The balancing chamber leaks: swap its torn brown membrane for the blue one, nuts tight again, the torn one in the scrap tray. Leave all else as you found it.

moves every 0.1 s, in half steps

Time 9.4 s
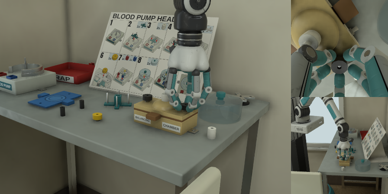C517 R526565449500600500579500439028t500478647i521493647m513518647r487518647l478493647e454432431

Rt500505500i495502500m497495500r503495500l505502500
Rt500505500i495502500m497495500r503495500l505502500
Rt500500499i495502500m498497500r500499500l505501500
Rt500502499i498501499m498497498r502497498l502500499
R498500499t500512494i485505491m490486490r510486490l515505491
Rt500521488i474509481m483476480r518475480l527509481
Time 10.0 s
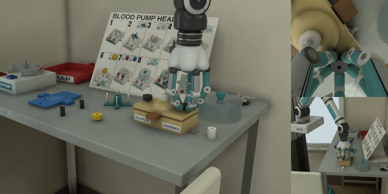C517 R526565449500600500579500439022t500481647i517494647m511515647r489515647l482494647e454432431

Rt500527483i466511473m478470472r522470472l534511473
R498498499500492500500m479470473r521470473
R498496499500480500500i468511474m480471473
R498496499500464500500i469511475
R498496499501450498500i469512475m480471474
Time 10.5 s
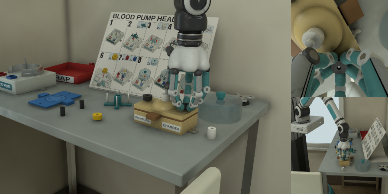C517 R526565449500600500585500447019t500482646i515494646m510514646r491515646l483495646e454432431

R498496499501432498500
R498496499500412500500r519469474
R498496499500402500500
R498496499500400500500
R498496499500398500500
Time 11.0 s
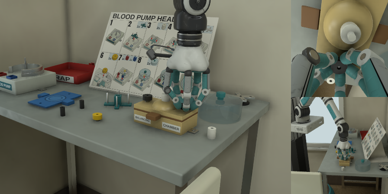C517 R525565449500600500596500530019t500482646i515494646m510514646r491515646l483495646e454432431

R498496499500398500500i469513475r518469473
R499496497500398500500
R499496497500398500500
R500496500500398500500
R500496500500398500500
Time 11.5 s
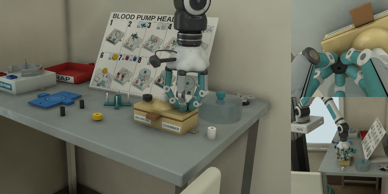C517 R525565449499600500539500592019t500482646i515494646m509514646r490515646l483495646e454432431

R500496500501398498500
R500496500501398498500
R500496500498398499500
R500496500498398499500m481471474r517468473
R500496500500398500500
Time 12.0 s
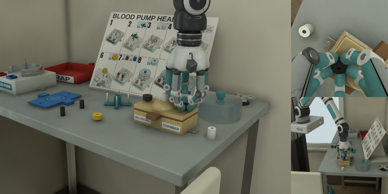C517 R525565448500600500446500584019t500482646i516494646m509514646r490515646l483495646e454432431

R500496500500400500500
R500496500500400500500
R499496502500398500500
R499496502500420500500t500513493i483507489m490484489r510482489l519506489
R499496502500462500500t500501500i499500500m500499500r500499500l501500500
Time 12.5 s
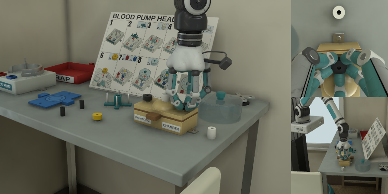C517 R525565448499600500400499501019t500482646i516495646m510514646r490515647l483495646e454432431

Rt500499500i501500500m500501500r500501500l499500500
hold
R497498501501500498500t500500499m500500499r500500499l500500499
Rt500499499i500500499r499500499l499500499
R498498499500500500500t500496499i503498499m502503499r496503499l496499500
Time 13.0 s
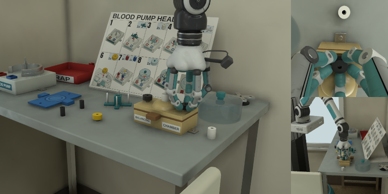C517 R525565449500600500400500496025t500479647i519494647m511517647r489517647l481494646e453432431

Rt500494499i505498499m504504499r495504499l495498500
Rt500496500r496504500
R496496499500508500500m502502500
R496492499500524500500t500501501i501500501r496504502
R497490501500550500500
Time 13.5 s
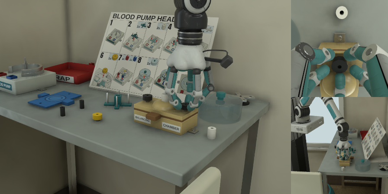C517 R526564449500600500400500504033t500475646i524492646m515520646r487519645l476492646e453431431

R497494501500582500500r496504502
R497498501500598500500
R498498499500602500500r500499500
R498498499500602500500r501498500
R498498499500602500500r502498500
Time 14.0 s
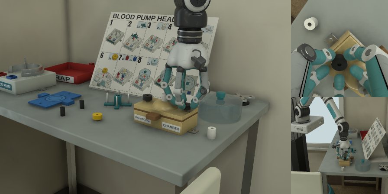C517 R525563449500600500432500573035t500475647i524492647m515520646r484522647l476492646e453431431

R498498499500600500500
R498498499501600498500
R498500499501602498500
R498498499500602500500m500501501
R498498499500600500500
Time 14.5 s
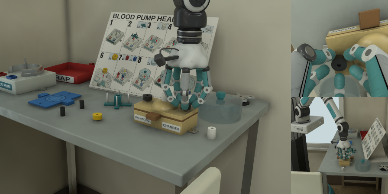C517 R525563449500600500531500595034t500475647i524492647m515520646r485520647l476492646e453431430

R498498499500600500500
R498498499502602501500
R498498499502602501500
R498500499500602500500i501500500
R498498499500600500500
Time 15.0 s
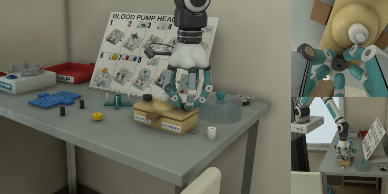C517 R525563449500600500592500538034t500475647i523492647m515521647r485520647l476492646e453431431

R498498499501600498500
R498498499501602498500
R498498499500602500500
R498498499500600500500
R498498499500600500500
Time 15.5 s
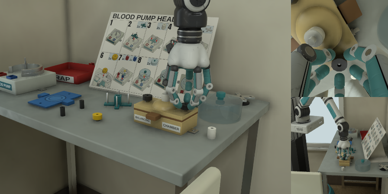C517 R525563449500600500579500439034t500475647i523492647m515521647r485520647l476492646e453431431

R498498499500602500500
R498498499500602500500
R498498499501600498500
R498498499501600498500
R498498499500600500500
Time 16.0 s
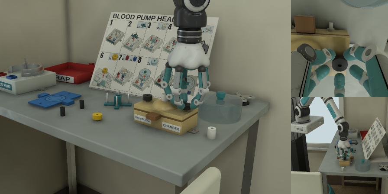C517 R525563449500600500495500400034t500475647i523492647m515521647r485520647l476492646e453431431

R498498499500602500500
R498502499501592498500
R498506499501566498500l499499501
R498508499500538500500t500503500i497501500m498497500r502497500l501500501
R498504499500516500500t500505500i495502500m497495500r503495500l504501501
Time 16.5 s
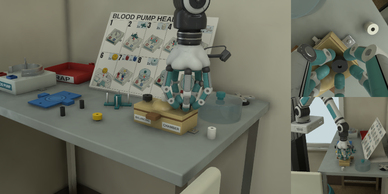C517 R525565449500600500431500427033t500476647i523492647m514520647r486520647l476492647e453432431

R498500499500504500500t500505500r503495500l505502500
Rt500505500i495502500m497495500r504495500l506502500
Rt500501500i495502500m497495500l506502500
Ri499500500m499499500r501499499l506502500
Rt500504498i496501498m497496497r504495497l504501498
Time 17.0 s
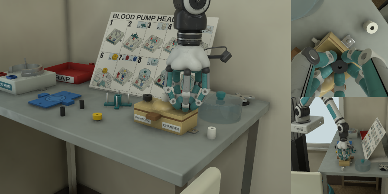C517 R525565449500600500430500429024t500480648i519494648m512516648r488516648l482494648e454432431

R498498499500484500500t500513494i485505491m490486491r511486491l515505491
R498498499500444500500t500518490i477508485m486480485r515480485l521507485
R498498499500410500500t500517491i478507486
R498496499500398500500t500517490i477507486m487480485r515480485l521508486
R498496499500396500500t500519489i475507484m486477483r516478483l523510484
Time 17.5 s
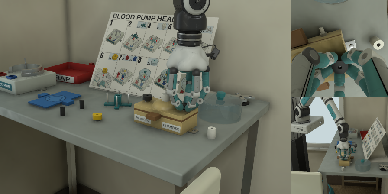C517 R525565449500600500480500402020t500482647i518495646m510515647r489514647l484494646e454432431

R500496500500396500500t500521487i472508481m485475480r518476480l525511481
R500496500500396500500i471508480m484474479r518475479l526511480
R500496500500396500500t500521487
R500496500500396500500m485473479l526512480
R500496500500396500500
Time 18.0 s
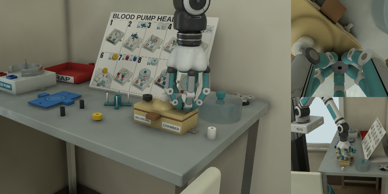C517 R525565449500600500563500423020t500482646i517495646m509516646r489514647l484494646e454432431

R500496500500396500500
R500496500500396500500
R500496500500396500500i472507480m486473479r519476479l526513480
R498496499500396500500
R497496501500396500500
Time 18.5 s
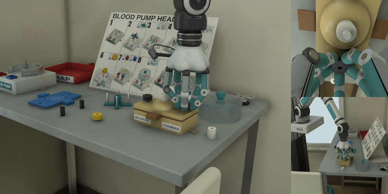C517 R525565448500600500598500520020t500482646i517495646m509515646r490514647l484494646e454432431

R499496502500396500500m486472479
R497496501500396500500
R497496501500396500500
R497496501500396500500
R497496501500396500500
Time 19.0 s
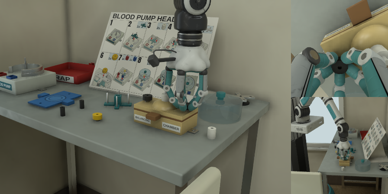C517 R526565449500600500546500589020t500482646i517494646m510515646r490515647l484495646e454432431

R497496501500396500500
R497496501500396500500
R497496501500396500500
R497496501498396499500
R497494501498396499500i472510480r516474479
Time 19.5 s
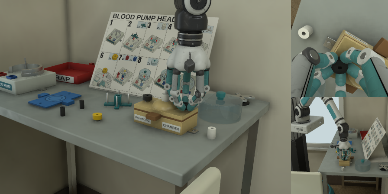C517 R526565449500600500443500582020t500482646i516492646m512513646r492516647l484497646e454432431

R498494499500396500500m484475480r514473480l527509480
R498494499500396500500i473513480m483476480l528507480
R498494499500396500500
R498494499500412500500t500513493i483509489m489484489r509482489l518504489
R498496499500452500500t500502499i497501499m498497499r502497499l503501499
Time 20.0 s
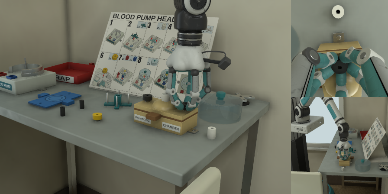C517 R525565449500600500400500502020t500482646i516492646m512513646r492516647l484496646e454432431

Rt500499500i500499500m501500500r500501500l500501500
R498496499i500499500l499501500
Rt500500499i500500499m501500499r500500499
Rt500500499i500500499r500500499l499500499
Rt500497499i503499499m502502499r498503499l497499499
Rt500494499i506499499m503505499r495504499l494497499
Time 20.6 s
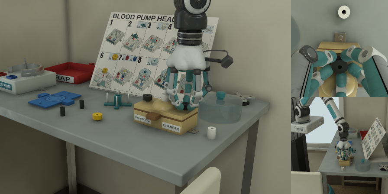C517 R525565449500600500400500496027t500478646i519491646m515516646r490519647l480496646e454432431

Rt500495500i505500500m501505500r495503500l495497500
Rt500498500i503501500
R498498499500506500500t500500501i501502501r495501501l499498501
R498492499501520498500
R497490501501542498500r495502501
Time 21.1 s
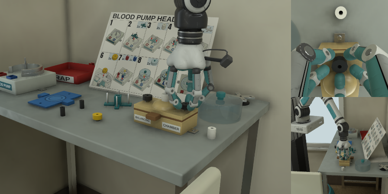C517 R526564449500600500400500507034t500475647i524492647m515520646r486520646l476492647e453431430

R496494499500572500500r496502501
R498498499500592500500r499501501
R498498499500600500500r501500500
R498498499500600500500r502499500
R498498499500600500500
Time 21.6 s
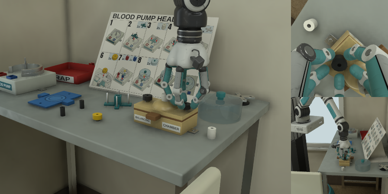C517 R525563449500600500442500581035t500475647i524492647m515520646r485521647l476492647e453431431

R498498499501602498500
R498498499501602498500
R498500499502600501500
R498500499502600501500
R498498499500602500500
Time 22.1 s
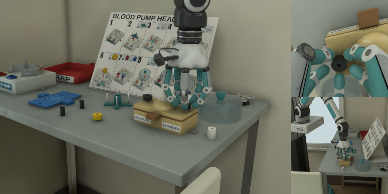C517 R525563449500600500534500594034t500475647i524492647m515520646r485520647l476492647e453431430

R498498499500602500500
R498498499500600500500
R498498499500600500500
R498498499500602500500
R498498499500602500500
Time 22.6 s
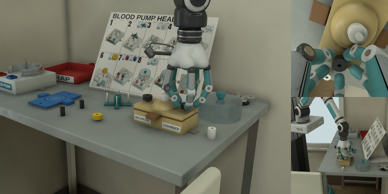C517 R525563449500600499597500526034t500475647i523492647m515520646r485520647l476492647e453431431

R498498499501600498500i501500500
R498498499501602498500
R498498499500604500500
R498498499502606501500
R498498499500606500500
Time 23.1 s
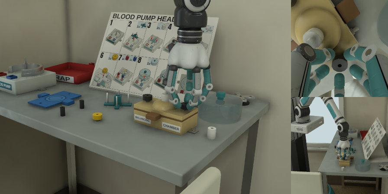C517 R525563449500600500581500442034t500475647i524492647m515520646r485520647l476492647e453431431

R499498497500606500500
R500498500501606498500
R498498499501606498500
R498498499500606500500
R498498499500606500500
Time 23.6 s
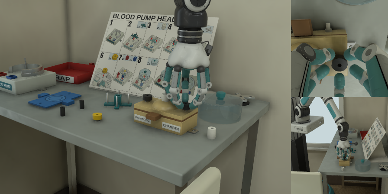C517 R525563449500600500494500400034t500475647i524492647m515520646r485520647l476492647e453431430

R498498499500606500500
R498500499500590500500
R498506499501562498500
R498506499501534498500t500504500i497501500m498498500r502497500l504501500
R498502499500514500500t500505500i495502500m497496500r503496500l505502500
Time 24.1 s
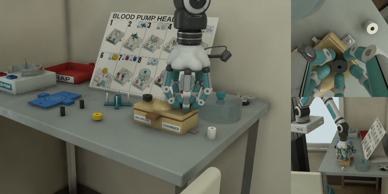C517 R525564449500600500430500428031t500477647i523493647m514519647r486519647l478493647e453432430

Rt500506500r503496500l505502500
Rt500506500i495502500m497496500r504495500l506502500
Rt500505500i495502500m497496500r504495500l506502500
Rt500500499i499500499m497496500r501499499l501500499
Rt500506497i493502496m496495497r505493496l507502496
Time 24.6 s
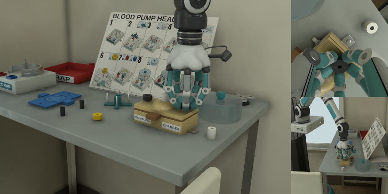C517 R525564449500600500430500429023t500481648i519494648m512516648r488516648l482494648e453432431

R498500499500476500500t500514492i482505489m490486489r512484488l518506488
R498498499500434500500t500521488i474509483m485480483r517477482l527509482
R498498499500406500500t500516491i479507488m488483488r514481486l522507487
R498496499500398500500t500517491i479508487m487483487r515481485l523507486
R498496499500396500500t500518490i477508485m486480485r517479483l525507484
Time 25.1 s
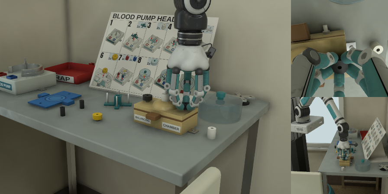C517 R525565449500600500494500400020t500483646i517494646m511514646r489515647l483495646e454432431

R498496499500396500500t500520488i474509482m484478482r518477481l528508481
R498496499500396500500t500521487i473510481m483477481r519476479l529508480
R498496499500396500500
R498496499500396500500
R498496499500396500500
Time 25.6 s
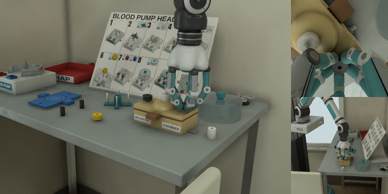C517 R525565449499600500580500440019t500483646i517494646m511514646r489514647l484495646e453432431

R498496499500396500500
R498496499500396500500
R500496500500396500500
R500496500500396500500
R498496499500396500500l529506480
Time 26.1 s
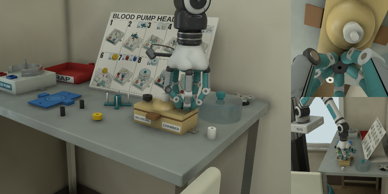C517 R525565449500600500597501525019t500483646i517494646m511514646r489514647l484495646e453432431

R498496499501398498500
R500496500500398500500
R500496500500396500500
R498496499500396500500
R498496499500396500500
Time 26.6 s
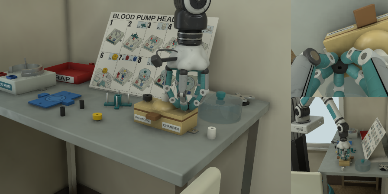C517 R525565448500600500534500594019t500483646i517494646m511514646r488514647l484495646e453432431

R497496501500396500500
R497496501501396498500
R497496501501396498500
R497496501500396500500i474511481r520477480
R497496501498396499500
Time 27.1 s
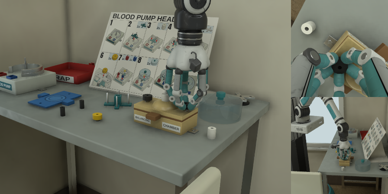C517 R526565449500600500432500574019t500483646i517494646m511514646r489514647l484495646e453432430

R497496501500396500500
R498496499500396500500
R498496499500396500500
R498496499500420500500t500511494i486506491m491487491r511488491l515504491
R498496499500462500500t500499500i499500500m500499500r500499500l501500500
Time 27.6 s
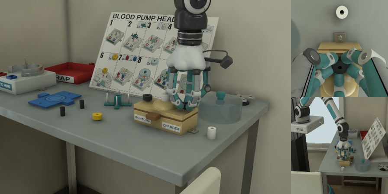C517 R526564449500600500400500498020t500482647i517494646m511515646r488515647l483495647e453432431

Ri501500500m501500500r500501500l499500500
Rm500501500
Rt500500499i500500499m500500499r500500499l500500499
Rt500499499i500500499m500500499r500500499l500500499
Rt500495499i504499499m503503499r498503499l496498499
Rt500494500i506498500m504505500r497504500l494497500
Rt500496500m503504500l495498500
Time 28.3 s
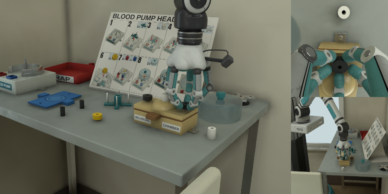C517 R526564449500600500400500497030t500476646i522493646m514518646r486518646l479493646e453432431

R497496498500508500500i502499501m501502501
R496494499500522500500r499503500
R497492501500548500500
R497496501500578500500
R498498499501594498500
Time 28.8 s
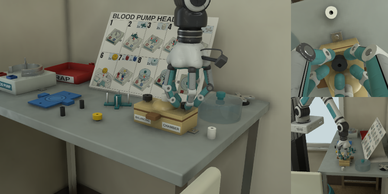C517 R525563449500600500405500533035t500475646i524492647m515521647r485521646l476492646e453431430

R498498499501600498500r500500501
R498498499500602500500
R498498499500600500500r500499500
R498498499500600500500
R498498499500602500500
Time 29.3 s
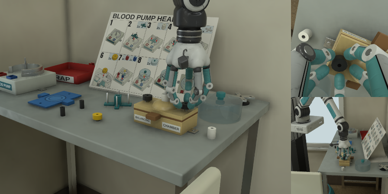C517 R525563449501600500463500593034t500475646i524492647m515520647r485521647l476492646e453431430

R498500499500602500500
R498500499500600500500
R498498499502600501500
R498498499503602499500
R498498499501602498500
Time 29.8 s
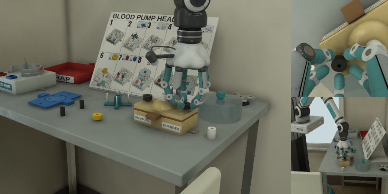C517 R525563449500600500563500578034t500475646i524492647m515520647r485520647l476492646e453431430

R498498499500600500500
R498498499500600500500i501501500
R498498499500604500500
R498498499500606500500
R498498499500606500500
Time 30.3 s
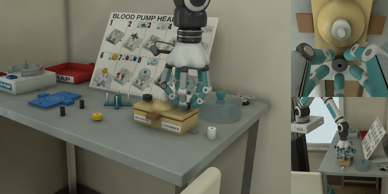C517 R525563449500600499600500492034t500475646i524492647m515520647r485520647l476492646e453431431

R498498499500606500500
R500498500501606498500
R498498499501606498500
R498498499503606499500
R498498499502606501500
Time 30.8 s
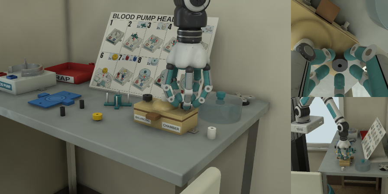C517 R525563449500600500546500411034t500475646i524492647m515520647r485520647l476492646e453431430

R498498499500606500500
R498498499500606500500
R498498499500604500500
R498498499500602500500
R498502499500582500500l500499501
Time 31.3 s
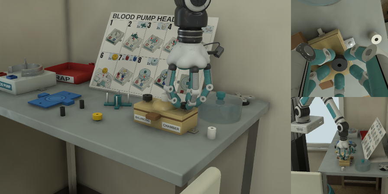C517 R525563449499600500451500413034t500475646i524492647m515520647r485520647l476493646e453431430

R498506499500554500500i499500500m499499500r501500500l500499501
R498504499500530500500t500503500i496501500m497496500r503497500l503501500
Rt500504501i495501500r503496500l505502500
R498498499i495502500m497496500r503496500l505502500
Rt500505500i495502500m497495500r503496500l505502500
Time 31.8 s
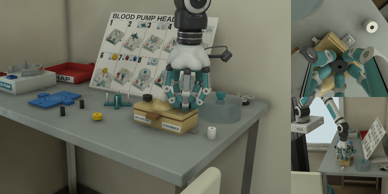C517 R525564449499600500429500429027t500478647i521493647m512517647r487518647l479493647e453432430

Rt500506500i499500500m497495500r503496500l505502500
Rt500506500m499499500r500499500l506502500
Rt500506497i490503495m494492495r505493495l508502495
R498500499500468500500t500513491i479507488m488483487r512483488l519506488
R498500499500426500500t500519487i472509482m483476480r516477482l526508481
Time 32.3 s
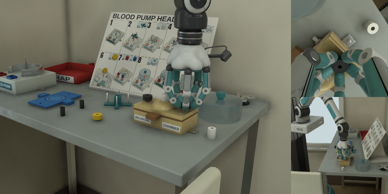C517 R525564449499600500437500423021t500482647i518494647m511515647r489515646l483495647e453432430

R498498499501402498500t500515491i479508487m487481486r513483487l520506487
R498496499501396498500t500516491i478509486m486480485r515482486l522506486
R498496499500396500500t500517489i476510483m484478482r517480483l525507483
R498496499500396500500t500519488i473511481m483475480r519478481l527508481
R498496499500396500500m483475479l527508480
